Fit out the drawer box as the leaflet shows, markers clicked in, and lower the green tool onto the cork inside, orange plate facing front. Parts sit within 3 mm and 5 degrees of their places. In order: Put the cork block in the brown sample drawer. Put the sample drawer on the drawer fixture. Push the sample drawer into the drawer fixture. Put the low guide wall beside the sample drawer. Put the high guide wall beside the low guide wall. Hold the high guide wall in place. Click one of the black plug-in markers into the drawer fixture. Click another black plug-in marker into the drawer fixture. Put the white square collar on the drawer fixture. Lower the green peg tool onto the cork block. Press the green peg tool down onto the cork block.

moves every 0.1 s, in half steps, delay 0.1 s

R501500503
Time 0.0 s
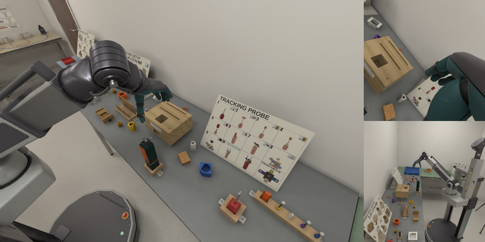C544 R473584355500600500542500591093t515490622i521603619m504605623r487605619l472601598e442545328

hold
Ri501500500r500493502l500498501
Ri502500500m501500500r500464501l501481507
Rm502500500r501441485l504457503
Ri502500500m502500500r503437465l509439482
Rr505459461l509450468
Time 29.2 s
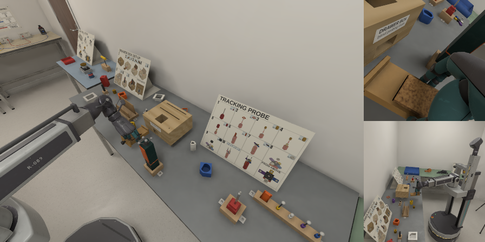C544 R428666393505600508576501436053t515514622i524582623m507581623r492529564l483531556e392613382

R544510468497522501500
R535508475497518501500
R522504488
hold
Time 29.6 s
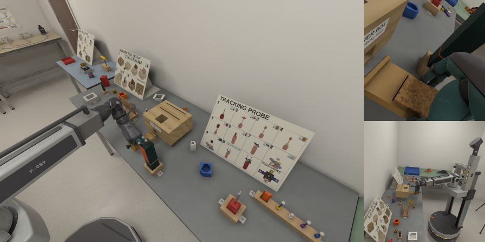C544 R437668387505600505566501425053t515514622i524582623m507581623r492529564l483531556e402615381

R503500499
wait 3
R499500502
hold
hold
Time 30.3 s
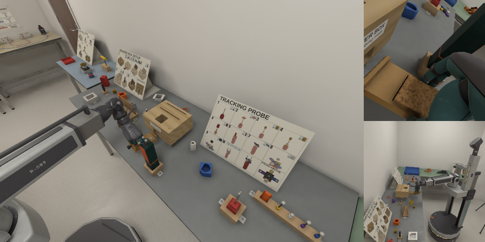C544 R437668387505600505566500425053t515514622i524582623m507581623r492529564l483531556e403615381

hold
R503498502
R507500504
R511500505502500501500
R513500506
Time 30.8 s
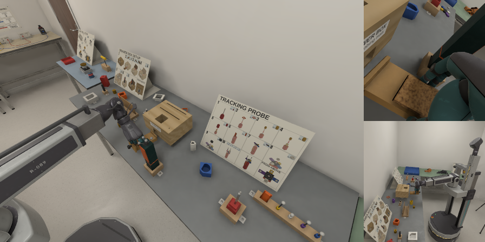C544 R438669388505600505566501425053t515514622i524582623m507581623r492529564l483531556e403615381

R513500506
R510500506
R509500508
R509500508
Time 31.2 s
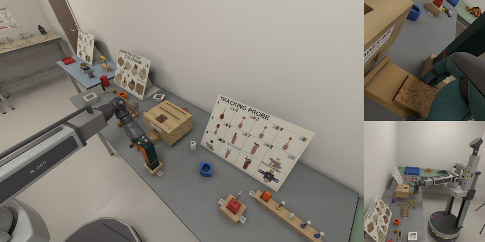C544 R440669389504600506566501425053t515514622i524582623m507581623r492529564l483531556e405615382

R509500508
R506498506
R500494507
R498494506501498498500
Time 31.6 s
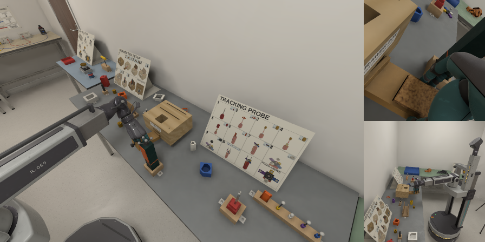C544 R441668390504600506566501425053t515514622i524582623m507581623r492529564l483531556e407615384

R501498506
R505502503504498498500
R508504503505496496500
R509504501506496494500
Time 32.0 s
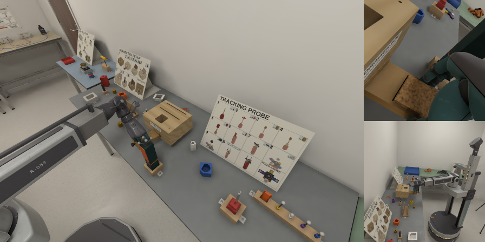C544 R442668391506600508567502426053t515514622i524582623m507582623r492529564l483531556e406615384

R509506501506496494500
R508506503504496493500
R506504502502496497500
hold
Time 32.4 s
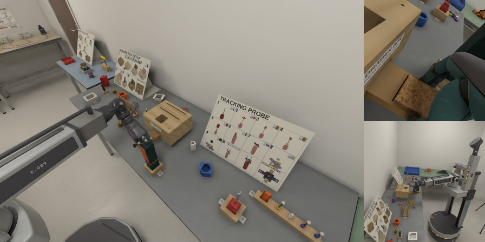C544 R443669392510599511570501428053t515514622i524582623m507582623r492529564l483531556e405616382

R500500500
hold
hold
R513504506505496496500
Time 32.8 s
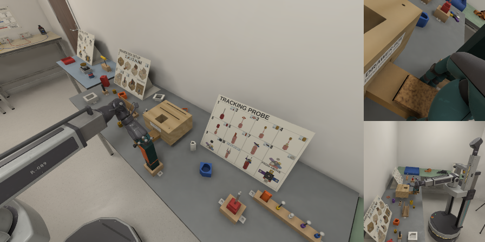C544 R443670392510599512570501429053t515514622i524582623m507582623r492529564l483531556e405617381

R525510513508494491500
R531508522507494493500
R533504530
R532500532
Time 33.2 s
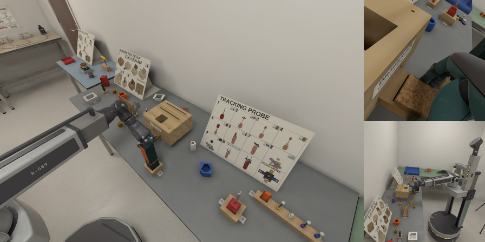C544 R448671395513598516573501432053t515514622i524581623m507582623r492529564l483531556e406618381

R526500526t503528493i498485499m499484497r500500499l500500501
R515500514t501510499i499495500m500495499l500500501
Rt500499500i500501500m500501500r499500500l501500500
Rr499500500l501500500
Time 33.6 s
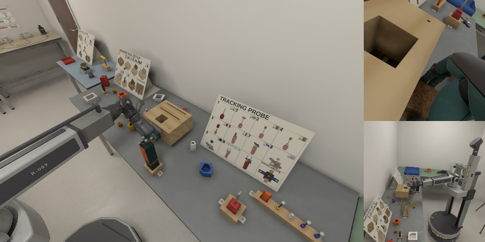C544 R452671400513598516573501432055t515513623i524582623m507582623r492529564l483531557e411619386

Ri500501500m500501500r500500499
Rt500500499i500501500m500501500r500500499
Rt500498500i500503500m500503500
Rt500493500i500507500m500506500r500500503l500500504
Rt500492500r500499505l500500509
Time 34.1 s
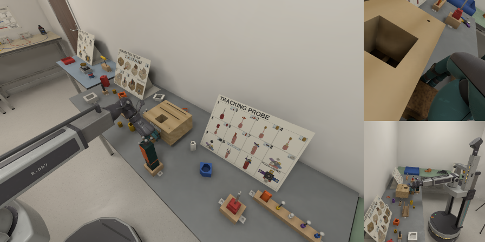C544 R452671400513598516573501432060t515510622i524585623m507585623r492529564l483531556e411619386

R502500501t500496500i500503500r500502509l500500507
Rm499501500l500501509
Rt500502500r500501504
R502496501r499501503l500501505
